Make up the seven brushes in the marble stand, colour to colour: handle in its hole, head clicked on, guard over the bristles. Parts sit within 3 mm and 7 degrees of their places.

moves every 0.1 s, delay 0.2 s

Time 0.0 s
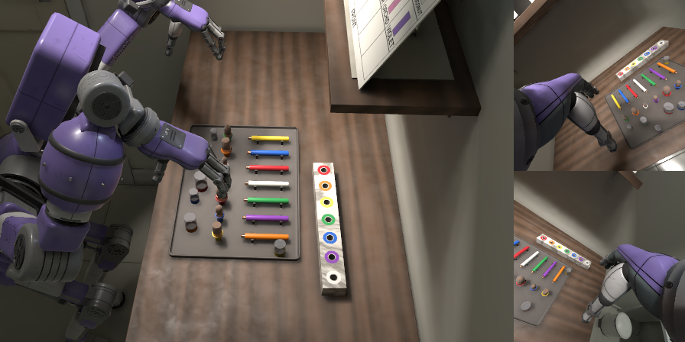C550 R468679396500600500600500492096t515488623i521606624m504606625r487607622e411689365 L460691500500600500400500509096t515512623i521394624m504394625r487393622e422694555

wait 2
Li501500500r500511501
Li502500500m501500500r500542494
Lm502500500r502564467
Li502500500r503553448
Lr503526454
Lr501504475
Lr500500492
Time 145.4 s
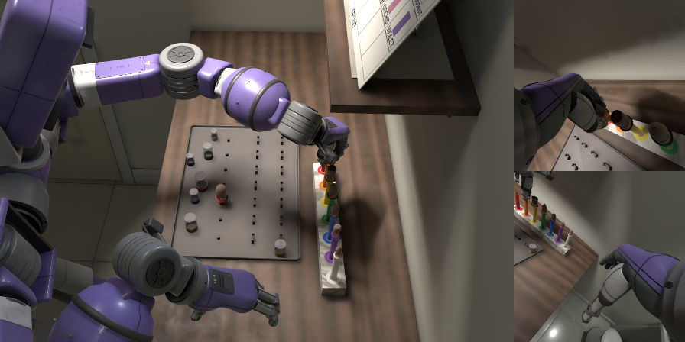C550 R487698344500600500599500513096t515488623i521606624m504606625r487607622e422679285 L538729452500600508429506429016t514473624i523441625m506441625r490457557e458683474

hold
hold
L500515501t501496500i500501500m500502500
L500508501t500501500i500501500m500501500r500500499
L500504501i500499500m500499500
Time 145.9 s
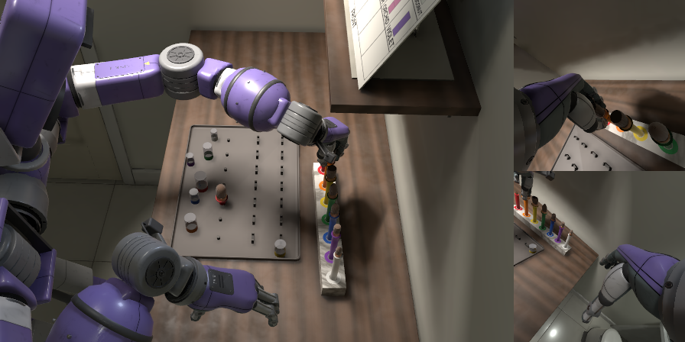C550 R487698344500600500599500513096t515488623i521606624m504606625r487607622e422679285 L538729452500600508429506429016t513473624i523441625m506441625r490458560e458683474

L499500501t500502500i500498500m500498500
L497496503t500502500i500497500m500497500
L493493506t500503500i500496500m500497500
L484494512500501500500t501508500i500488500m500488500r500501502e493493524
L473497517t501510500i500486500m500486500r500501505
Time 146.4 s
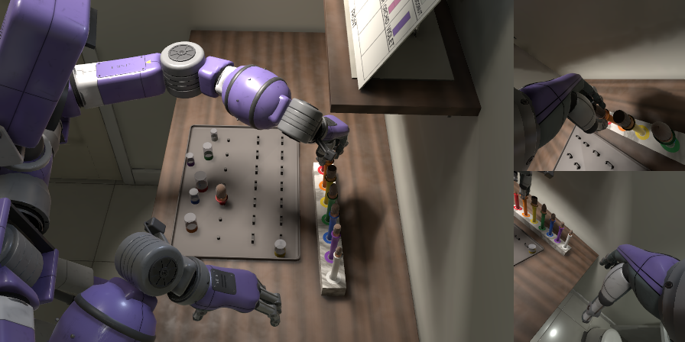C550 R488698344500600500599500513096t515488623i521606624m504606625r487607622e422679285 L537727454499600508429505429022t513476624i523438625m506439625r490458559e458683476

L461499517499503500500t501506500m500488500r500501505
L453498511498506500500t501502500i500494500r500500505
L448501502497509501500r500500503e475500542
L446503493497512501500m501499500e477501534
L448507486497513501500e479504528
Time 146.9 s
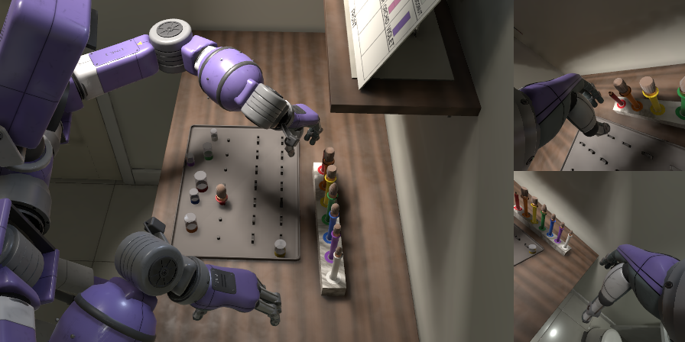C550 R488698345500600500599500513096t515488623i521606624m504606625r487607622e422679285 L519726460500600507425504434044t514483624i523424625m506425625r490460565e450682494

L450511484497513501500e482507522
L451515482497512501500e485508517
L453519482497510501500e488510513
L456520483498507501500e493511507
L460521485499504501500e498511501
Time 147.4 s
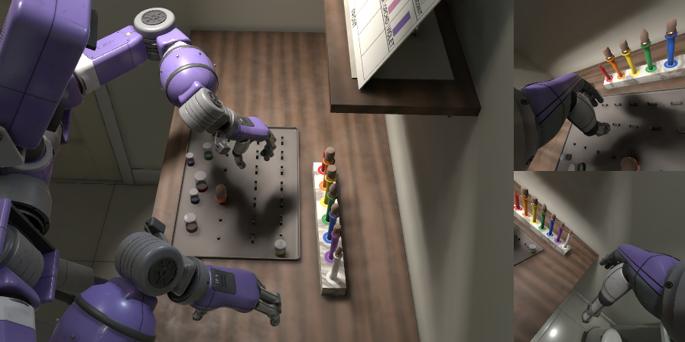C550 R488698345500600500599500513096t515488623i521606624m504606625r487607622e422679285 L492732452501600502412502453044t515483624i523424625m507424625r490460566e439684508

L468519489500502501500
L479515492
L490508496500501501500
hold
hold
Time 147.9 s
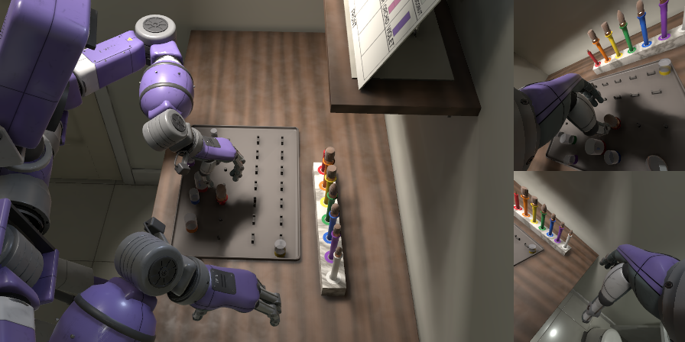C550 R488698344500600500599500513096t515488623i521606624m504606625r487607622e422679285 L475741446500600501409501458044t515483624i523424625m507424625r490460566e438690510

hold
L500509500t500495500i500504500m500504500
L500518499499500500500
L500524499i500504500m500504500
L500524500t500496500i500504500m500504500
L499521500i500504500m500504500
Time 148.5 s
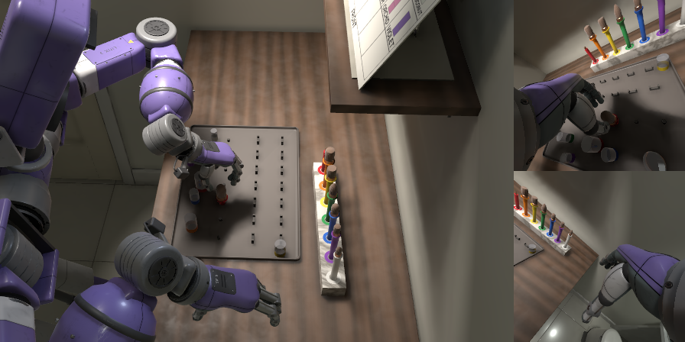C550 R488698344500600500599500513096t515488623i521606624m504606625r487607622e422679285 L475746446500600500409500458037t515479624i523427625m507427625r490460566e437694510

L500517500t500497500i500504500m500504500
L500510500t500496500i500504500m500504500
Li500504500m500504500
Lt500496500i500504500m500504500
Lt500502500i500504500m500504500
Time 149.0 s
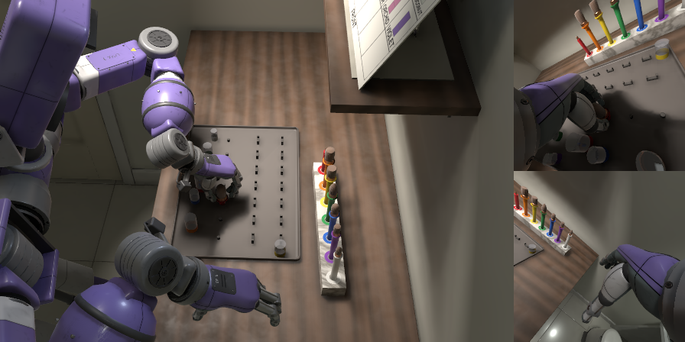C550 R488698344500600500599500513096t515488623i521606624m504606625r487607622e422679285 L475754446500600500409500458028t515476624i523432625m507432625r490460566e437698509

Li500504500m500504500
Li500499500m500504500
Lm500505500
Lt500497500i500501500m499500500
Lt501492499i500505499m499502499r500500499
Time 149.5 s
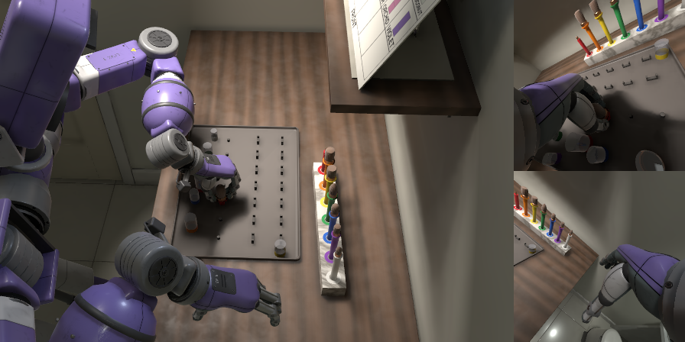C550 R488698344500600500599500513096t515488623i521606624m504606625r487607622e422679285 L475754446500600500409500458024t515476624i524437625m507438625r490460566e437698509

Lr500500497
L500499500m500504499
L503494501t500494499i499504500r500500497e501494500
L507487502t500494499m500504499r500500497e502489500
L517483505501500500500t500492498i499504499m500504498e502487500
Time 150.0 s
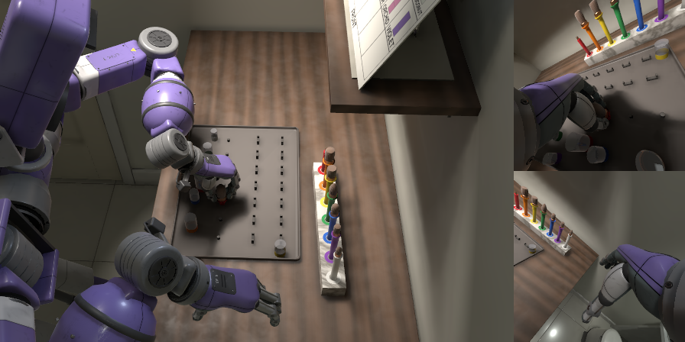C550 R488698344500600500599500513096t515488623i521606624m504606625r487607622e422679285 L475754446500600500409500458020t515474624i524438625m506439625r490460563e437698509

L528481509502500500500t500489498i499505499m500505498r500500497e503486498
L538479512504500499500t500488497i499506498m500506497e505485497
L544477513505500499500t500487497m500507497r500499498e507486495
L546475514504500499500i499507498r500499498e507485494
L547474515503499499500t501486497m500508497r500499498e508484492
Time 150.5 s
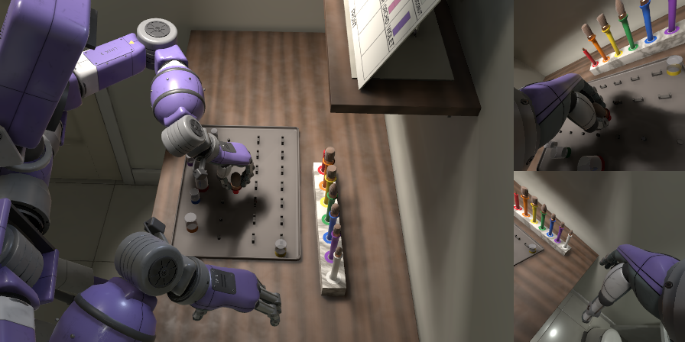C550 R488698345500600500599500513096t515488623i521606624m504606625r487607622e422679285 L486745450500600503409502458019t515473624i523439626m506439625r490459559e438691509

L547474515502499499500t501485496i499507498r500499498e508486492
L547474515e508487491
L546475516r500499499e509490489
L548476516e511489485
L547484514
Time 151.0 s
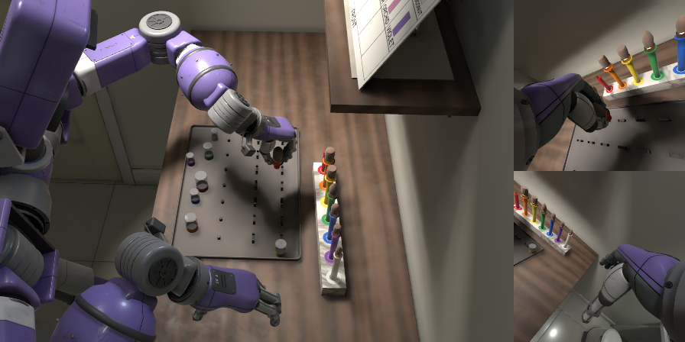C550 R488698344500600500599500513096t515488623i521606624m504606625r487607622e422679285 L514730459501600508410504458018t514473624i524440626m506439626r490458556e444682503

L546489512
L537497509
L526501506
L513502503
hold
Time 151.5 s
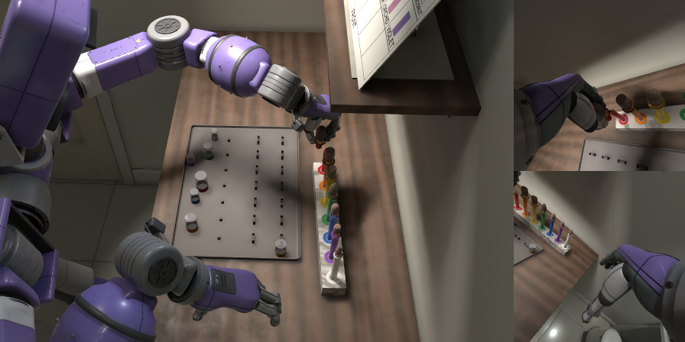C550 R488698344500600499599500513096t515488623i521606624m504606625r487607622e422679285 L535724465500600508410504458018t514473624i524440626m506439626r490457556e450680494

L500501500
L500501500
hold
hold
L500502498
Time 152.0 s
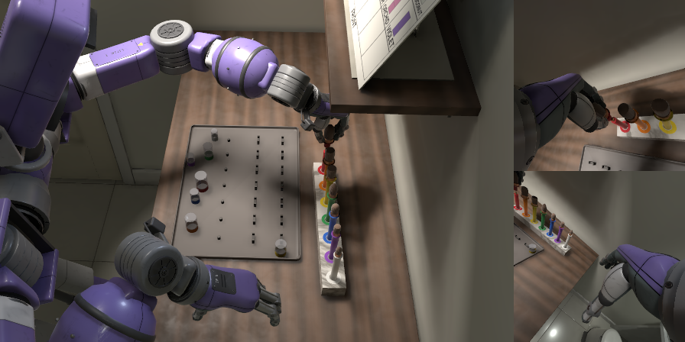C550 R488698344500600500599500513096t515488623i521606624m504606625r487607622e422679285 L539724465501600508410505458018t514473624i524440626m506439626r490457556e451681492

L500504498
L500505498
L500504499
L500504500
L500504500
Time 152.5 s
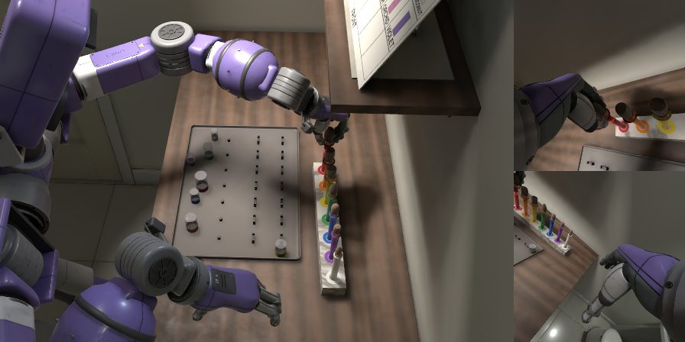C550 R488698344500600500599500513096t515488623i521606624m504606625r487607622e422679285 L539726465501600508410505458018t514473624i524440626m506439626r490457556e451682492

L500504500
L500504500
Lt503486496i499508497m499509496
hold
hold
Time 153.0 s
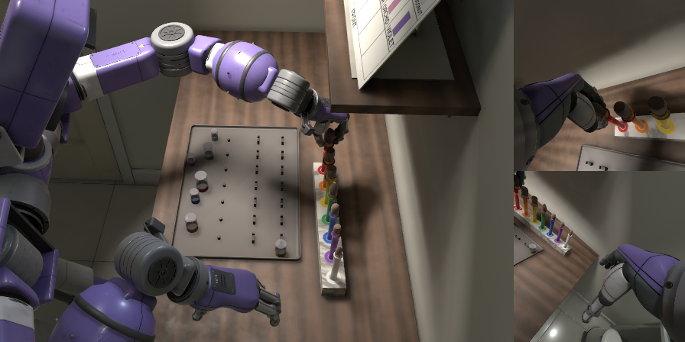C550 R488698344500600500599500513096t515488623i521606624m504606625r487607622e422679285 L539727465502600508410505458018t514473624i524440626m506439626r490457556e451682492

L501507501
L500512501
L500515500
L500518500
L500521500t501486497i499505499m500505498e500505500
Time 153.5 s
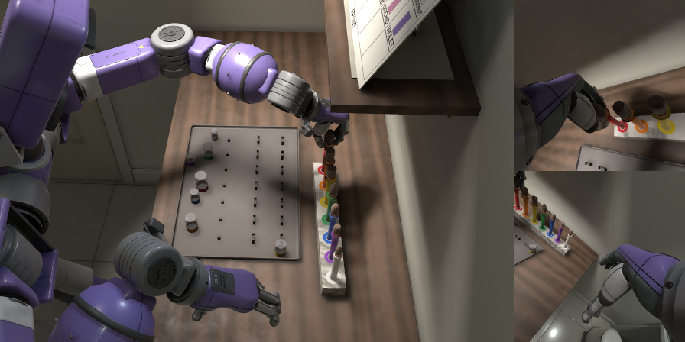C550 R488698344500600500599500513096t515488623i521606624m504606625r487607622e422679285 L539728465502600508410506458018t515474624i524441625m506441625r490457556e451683492

L500521501t501490498i499503499m500503499r500500501
L500521501t501492499r500501502
L500522501
Lr500501503
hold
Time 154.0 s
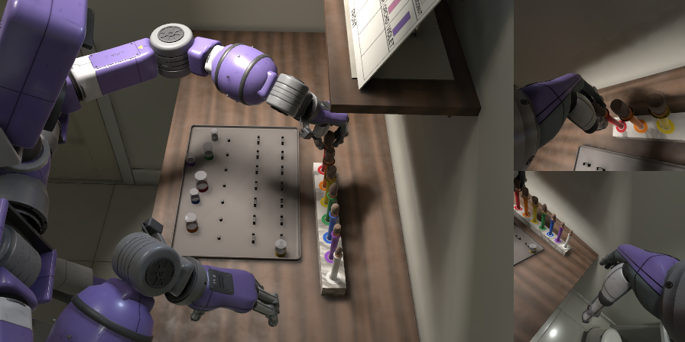C550 R487698344500600500599500513096t515488623i521606624m504606625r487607622e422679285 L539729465503600508410506458018t514474624i524440625m505440624r490458557e451683491

hold
L500515501t501496500i500501500m500502500
L500508501t500499500i500500501m500501500r500500499
L500504501t500501500i500499500m500499500
L500499501t500502500i500498500m500498500
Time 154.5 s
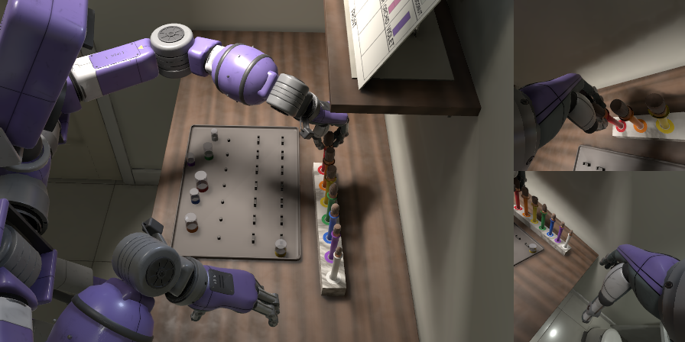C550 R487698344500600500599500513096t515488623i521606624m504606625r487607622e422679285 L539729464502600508410505458019t514474624i524440625m505440624r490458560e452683491

L500489501500502500500t500503500i500497500m500497500
L499477501500505500500t500503500i500497500m500497500
L496465501500508500500t501508500i500488500m500489500r500501502
L492461501500511500500t501509500i500486500m500487500r500501505
L484467501500514500500t501506500m501488500r500501505e487485519
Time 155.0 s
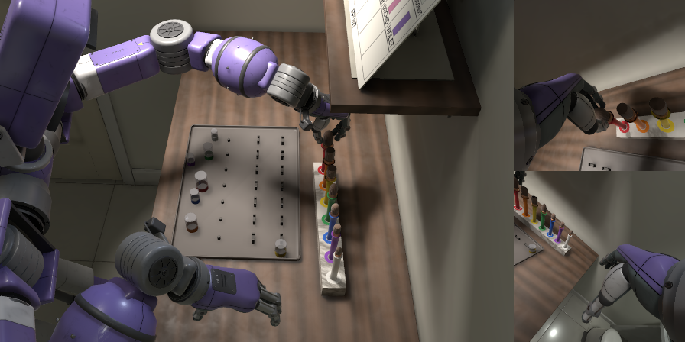C550 R488698344500600500599500513096t515488623i521606624m504606625r487607622e422679285 L538720465502600508407504464028t513478624i524435625m505435625r490459559e450680493

L476481501500514500500t501502500i500494500r500500505e482489525
L469493501500515500500r500500503
L465502501500518500500
L463510501499519501500
L462514500498519501500m500500501
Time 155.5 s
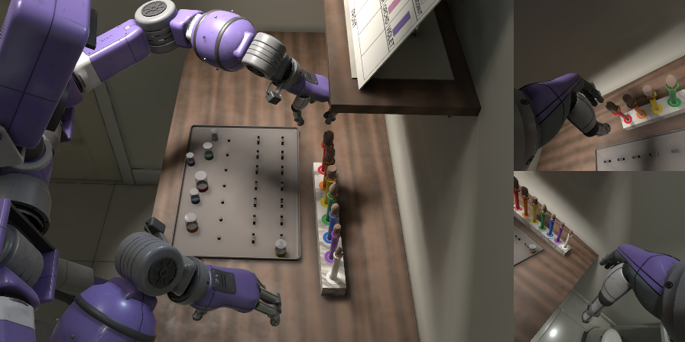C550 R488698344500600500599500513096t515488623i521606624m504606625r487607622e422679285 L527711465504600508401505487046t515484624i524423625m506423625r490460566e443675503

L461518500498519502500
L461521499497519503500
L460523498497519503500e470510521
L460524498498519503500e468508520
L461523497498519503500
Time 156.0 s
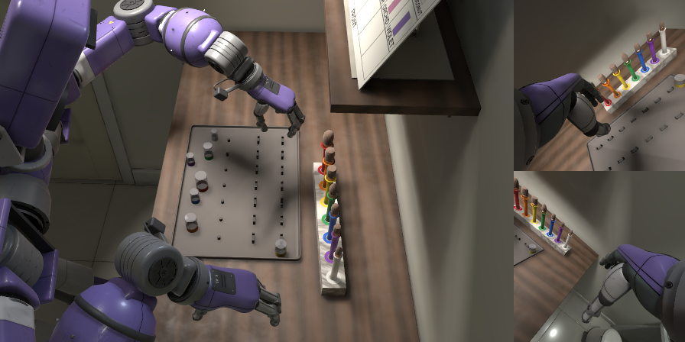C550 R488698344500600500599500513096t515488623i521606624m504606625r487607622e422679285 L506719465504600503403504523046t515484624i524423625m506423626r490460566e427681519

L464522497498519503500
L466522496499520503500
L466521496500520502500
L465521495500519501500
L464521494500519501500
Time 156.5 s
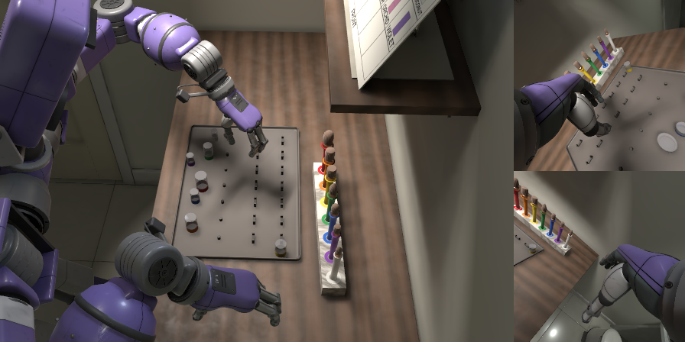C550 R488698344500600500599500513096t515488623i521606624m504606625r487607622e422679285 L486731463501600500417501556046t515484624i524423625m506423626r490460566e412686527

L462522492500518501500
L461522491500516500500
L467518491499512500500
L476512493499508501500
L487507496500504501500
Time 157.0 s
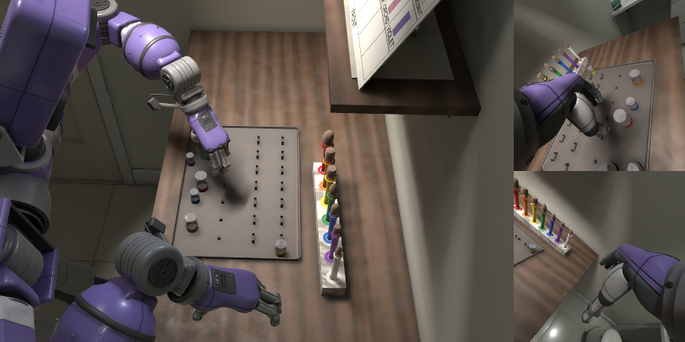C550 R488698344500600500599500513096t515488623i521606624m504606625r487607622e422679285 L466742459501600500439500579046t515484624i524423625m506423626r490460566e401689530

hold
hold
hold
L501507500t500495500i500505500m500505499
L502514499m500505499
L502516499m500505500
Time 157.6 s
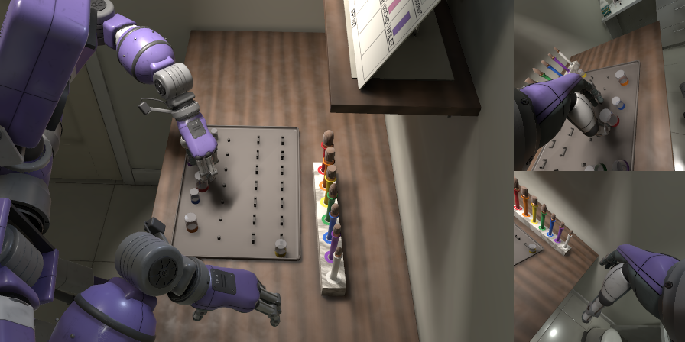C550 R488698344500600500599500513096t515488623i521606624m504606625r487607622e422679285 L462745458500600500443500582046t515484624i524423625m506423626r490460566e397690531

L501513500t500497500i500504500m500504500e504499499
L500508500t500497500i500504500m500504500e503499499
Lt500497500i500504500m500505500
Lt500497500i500504500m500504500
Lt500497500i500504500m500504500
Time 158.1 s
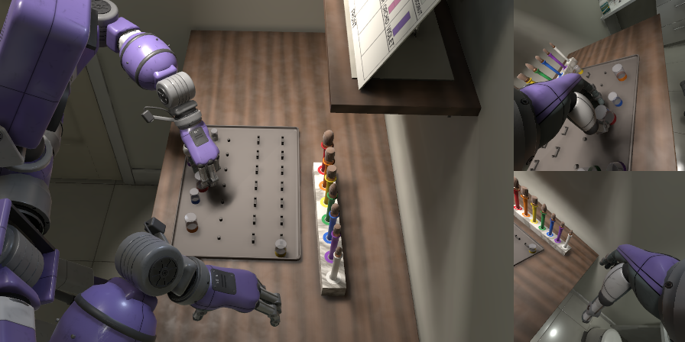C550 R488698345500600500599500513096t515488623i521606624m504606625r487607622e422679285 L462751457500600500443500582033t515478624i524430625m506430625r490460566e399691531

Lt500497500i500504500m500505500
Lt500496500i500504500
Lt500501500i499500500m500505500
Lt500497500i499501500m500500499
Lt500493499i499503499m500502499r500500498
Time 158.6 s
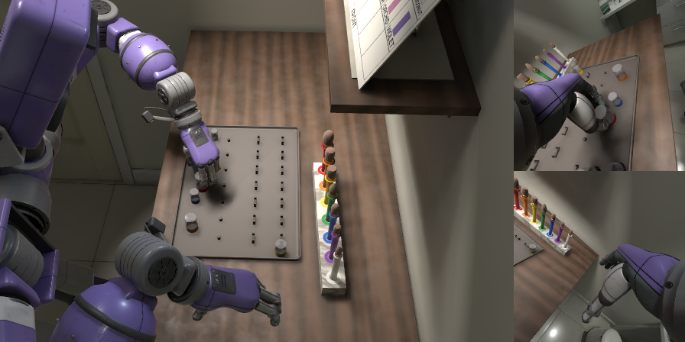C550 R488698344500600500599500513096t515488623i521606624m504606625r487607622e422679285 L462751457500600500443500582025t515476624i524435625m506436625r490460566e399691531

Lt501488498i500504499r500500497
L500499500t501492498m500503499
L502493500t501491498i499505499m500505499r500500497
L505487501500499501500r500500497
L514483501500498501500
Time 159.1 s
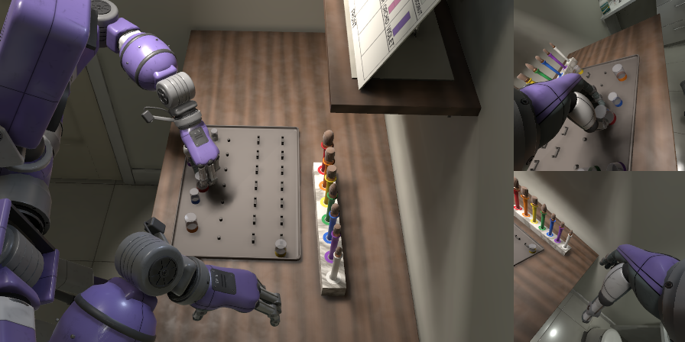C550 R488698344500600500599500513096t515488623i521606624m504606625r487607622e422679285 L462751457500600500443500582023t515474624i524435625m506436625r490460563e399691531

L525482501500496500500i499506498r500500497
L535478502500494500500t501491498m499505498
L540475502500492500500r500499497
L543472502500490500500t501490498
L543471503500488500500r500499498e528489489
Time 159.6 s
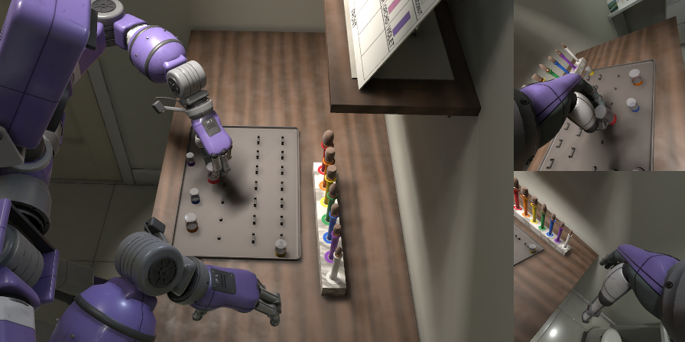C550 R488698344500600500599500513096t515488623i521606624m504606625r487607622e422679285 L472742458499600500438500579023t515474624i523436625m506437626r490460559e405690529

L544471503500486499500t501489498r500499499
L543471503500484499500r500499499
L542472504501483499500t501488497m500505498r500499499
L543471504501483499500
L543470504500483500500e527485481
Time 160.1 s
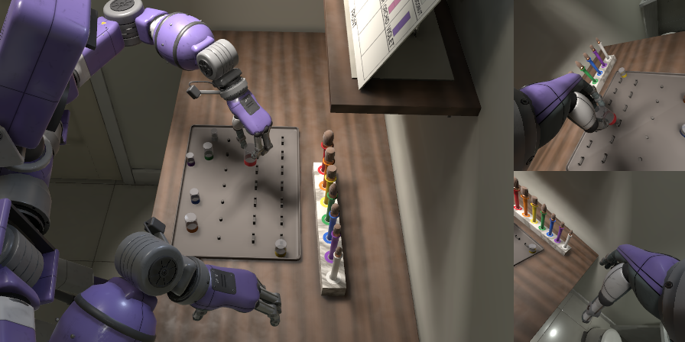C550 R488698344500600499599500513096t515488623i521606624m504606625r487607622e422679285 L495727459499600499422500562023t515474624i523436625m506437625r490458557e420685523

L543471505500484500500e526482479
L543473506501487499500
L544475506501489499500
L544483507500491499500
L543490506500493499500
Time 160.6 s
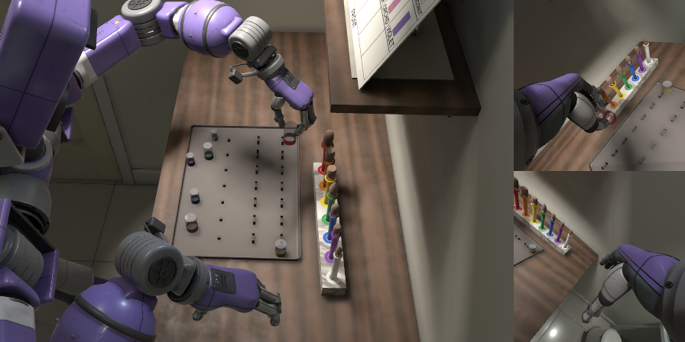C550 R488698344500600499599500513096t515488623i521606624m504606625r487607622e422679285 L518711462499600500407499537022t515474624i523436625m506437625r490457556e435677512

L535498505501495499500
L525502503501497499500
L512503502
L504501501
hold
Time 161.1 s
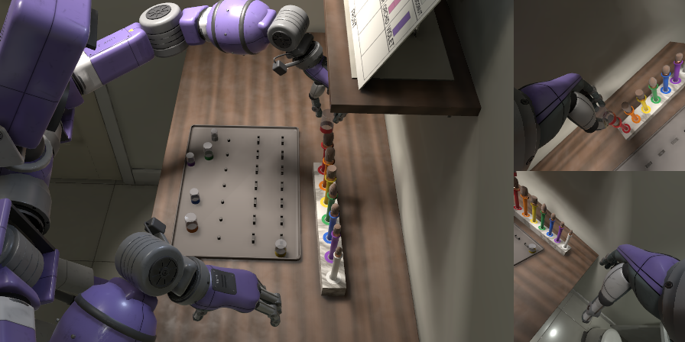C550 R488698344500600499599500513096t515488623i521606624m504606625r487607622e422679285 L537706465499600500403499526022t515474624i523436625m506437625r490457556e447675498

hold
L500506500
L499512500
L499515501e498504504
L500514501
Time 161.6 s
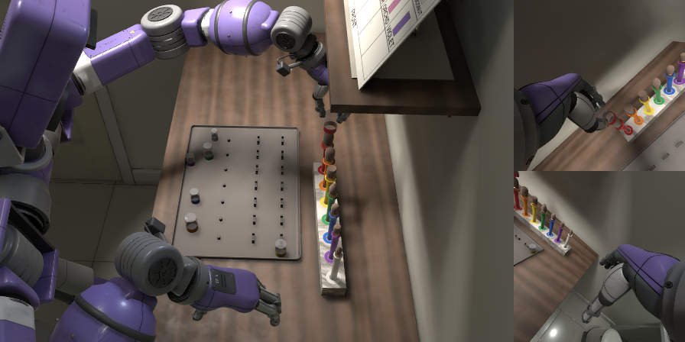C550 R488698344500600500599500513096t515488623i521606624m504606625r487607622e422679285 L538708465500600500403500526022t515474624i523436625m506437625r490457556e447676498

L500514500
L500515500
L500513500
L500513500
L500511500
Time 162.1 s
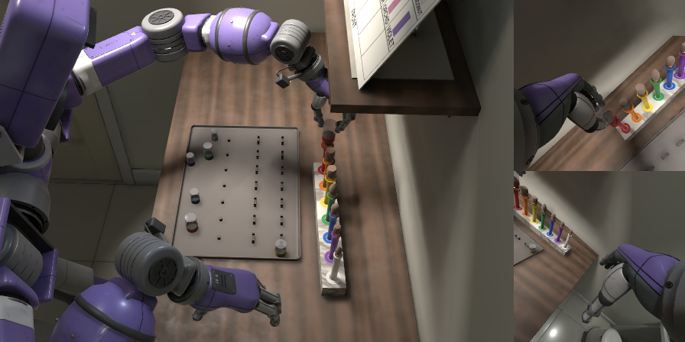C550 R488698344500600500599500513096t515488623i521606624m504606625r487607622e422679285 L538715465500600500403500526022t515474624i523436625m506437625r490457556e447678499

L500507500
hold
hold
hold
L500501500t500494499i500503500m500503499
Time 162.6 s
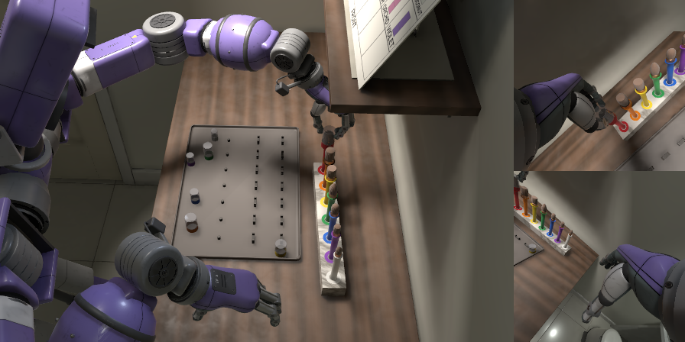C550 R488698344500600500599500513096t515488623i521606624m504606625r487607622e422679285 L538720465500600500403500526022t515474624i523436625m506437625r490457556e446681499

Lt500499500i500501500m500501500
Lt500501500i500499500m500499500
L500500500t500502500i500498500m500498500
L500499500t500502500i500497500m500497500
L500497500t500502500i500497500m500497500
L498490498500501500500t500507500i500492500m500490500r500501504
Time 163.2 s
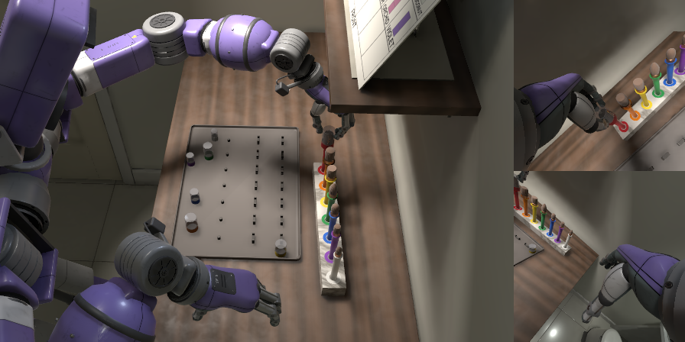C550 R488698344500600500599500513096t515488623i521606624m504606625r487607622e422679285 L538720465500600500403500526026t515476624i524434625m506436625r490457556e446681499

L494483496500503500500i500492500m500490500r500501505
L484482490500504500500t500505500i500493500r500501505
L474486484500506500500r500501506e489491514
L464494478500509501500r500501505
L457502475500512501500r500501504
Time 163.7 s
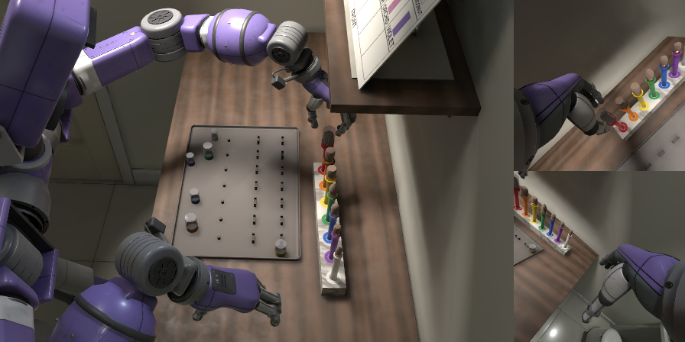C550 R488698344500600500599500513096t515488623i521606624m504606625r487607622e422679285 L535714463500600500404500529042t515482624i524425626m506425626r490458560e445678501

L455508475499515500500
L455513476499517500500
L458515479500518501500e485507515
L461516482500519501500e487506512
L462516483499520501500
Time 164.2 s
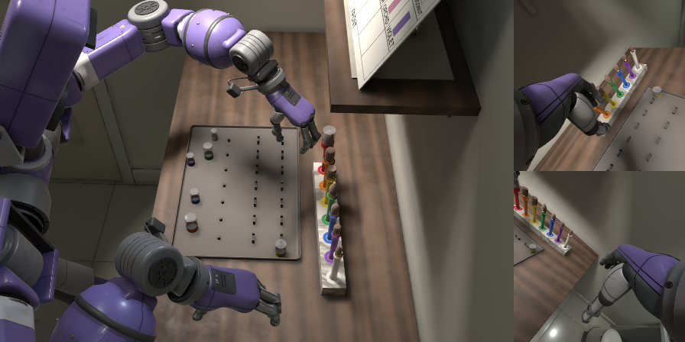C550 R488698345500600500599500513096t515488623i521606624m504606625r487607622e422679285 L513715450501600500414501550044t515483624i524424626m506424626r490460566e436680511

L464517485499519501500
L465519486500519501500
L464520487500519501500
L461523486500519500500
L461524486500518500500e490509508
